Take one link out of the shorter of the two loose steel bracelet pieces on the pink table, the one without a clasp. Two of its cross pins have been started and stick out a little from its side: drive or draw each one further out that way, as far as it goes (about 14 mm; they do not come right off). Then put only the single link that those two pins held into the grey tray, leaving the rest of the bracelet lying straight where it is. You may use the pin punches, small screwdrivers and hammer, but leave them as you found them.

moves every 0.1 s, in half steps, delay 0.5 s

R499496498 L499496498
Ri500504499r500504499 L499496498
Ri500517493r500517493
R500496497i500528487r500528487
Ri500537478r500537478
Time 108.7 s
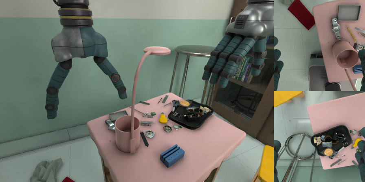C528 R601547380500600500407500464202t500381732i537616735m500616735r463616735e631365329 L460564356500600499593500537202t500620732i537383734m500383734r463383734e474380301

Ri500527482r500527482
Ri500519485r500519485
Ri500510492r500510492
hold
Rt500501500
R485502510500510500500t500506500m500494500
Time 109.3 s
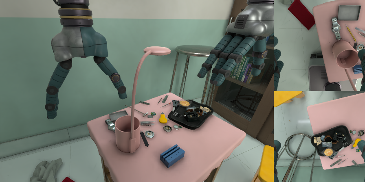C528 R601547380500600500407500464202t500381732i537650718m500616735r463650718e632365329 L460564356500600499593501537202t500620732i537383734m500383734r463383734e474380301

R463510530500524500500t500512500m500489500
R444514545502534499500t500511500m500489500
R439516549502538499500t500510499m500489499
R441516548503536500500t500507499m500489499
R445516547503536500500t500506500m500489500
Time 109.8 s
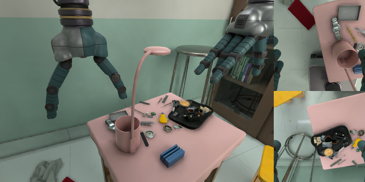C528 R601547380500600500406500465202t500381732i537664707m500616735r463664707e632365329 L460564356500600499593501537202t500620732i537383734m500383734r463383734e474380301

R445514547503536500500t500506500m500488500
R442514546503536500500t500507500m500487500
R442514546504534502500t500508500m500488500
R442516546504534502500t500508500m500488500
R443516548504534502500t500509500m500488500
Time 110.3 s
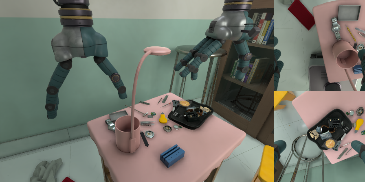C528 R587552392500600500400500497172t500397732i537664707m500597734r463664707e620372337 L460564356500600499593501537202t500620732i537383734m500383734r463383734e474380301

R442516546504536499500t500509500m500488500
R449518536504536499500t500510500m500488500
R452524520504534502500t500510500m500488500
R459528507504534502500t500510499m500488500
R461530503506536501500t500510499m500488500
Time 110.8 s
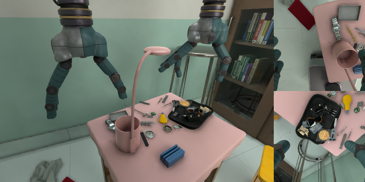C528 R571557405499600500405499531143t500407732i537664707m500578734r463664707e607381344 L460564356500600499593501537202t500620732i537383734m500383734r463383734e474379301

R460528504506536501500t500510500m500488500
R460530504504536502500t500510500m500488495
R461530506503536500500t500511500m500488488
R460530504503534500500t500512500m500489482
R460530504503534500500t500512500m500488481
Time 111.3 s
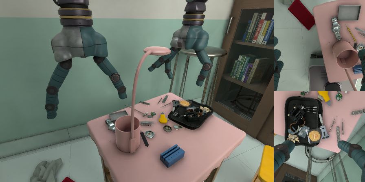C528 R558564412500600501421499562111t500420732i537664707m500560734r463664707e593390348 L460564356500600499593501537202t500620732i537383734m500383734r463383734e474379301

R460530504504536502500t500512500m500489488
R460530504504536502500t500512499m500490495
R458528505504536502500t500512492
R460530504503534500500t500512486m500495500
R458530505503534500500t500511481m500495500
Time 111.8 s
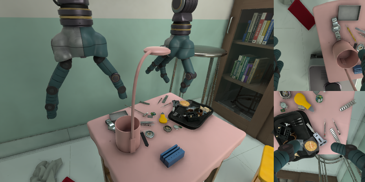C528 R548573414501600503448498585076t500436732i537664707m500540719r463664707e579398348 L460564356500600499593500537202t500620732i537383734m500383734r463383734e474379301

R461530506504536502500t500511483
R460528504504536502500t500510489
R463530504504536502500t500507496
R458530505504536502500t500505499
R461530506503534500500t500504501
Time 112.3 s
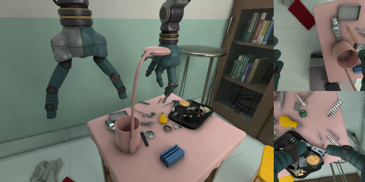C528 R537582416501600503480497598044t500455722i537664707m500527711r463664707e566407348 L460564356500600499593500537202t500620732i537383734m500383734r463383734e474379301

R459530507503534500500t500504501
R459530507504536502500t500502500m500499499
R461530506504536502500t500503499i500497502m500496498r500497502
R471520503504526502500t500501500i500499500m500499500r500499500
R486508498t500502499i500499501m500497499r500499501
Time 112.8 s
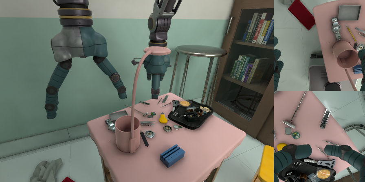C528 R526591418502600504516496599028t500468707i537664707m500524711r463664707e554419346 L460564356500600499593500537202t500620732i537383734m500383734r463383734e474379301

Rt500502500i500503498m500502501r500503498
hold
hold
hold
hold
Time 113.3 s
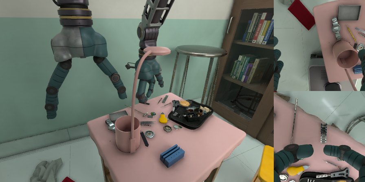C528 R516599419503600503544496590023t500471708i537662708m500522710r463662708e545433343 L460564356500600499593500537202t500620732i537383734m500383734r463383734e474379301

R503492500
hold
hold
hold
hold
R499512506
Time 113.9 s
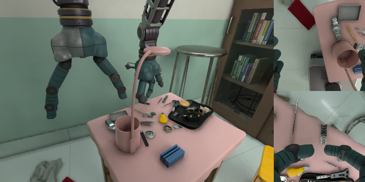C528 R516599419502600504543495590022t500473707i537663708m500524710r463663708e545432343 L460564356500600499593500537202t500620732i537383734m500383734r463383734e474379301

R498530514
R498540517
R498536517
R500524510
R500512503
R500506500
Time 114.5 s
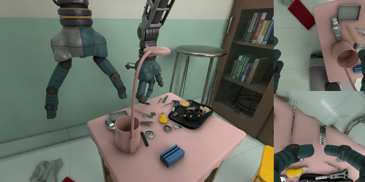C528 R516601420503600504543495590022t500473707i537663708m500524710r463663708e545433343 L460564356500600499593500537202t500620732i537383734m500383734r463383734e474379301

R502506499
R503510497
R500510497
R502510499t500500501
R502514499t500499502
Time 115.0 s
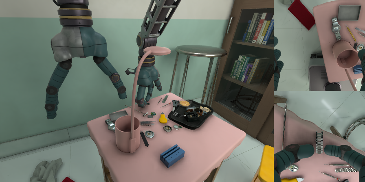C528 R516608424503600504543495590022t500473707i537663708m500524710r463663708e547447343 L460564356500600499593500537202t500620732i537383734m500383734r463383734e474379301

hold
Rt500498504m500501501
hold
Rt500498505
Rt500500504m500498501
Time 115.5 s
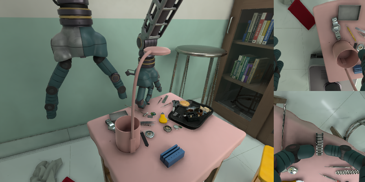C528 R516610424502600504543495590021t500474706i537663708m500523710r463663708e547449343 L460564356500600499593500537202t500620732i537383734m500383734r463383734e474379301

R503506497t500502503m500496501
R503500497t500503502
R503500497
Rt500504498i500499501m500491495r500499501
Rt500509495i500494505m500482490r500494505
Rt500510495i500488509m500482490r500488509
Rt500507497i500488509m500488494r500488509
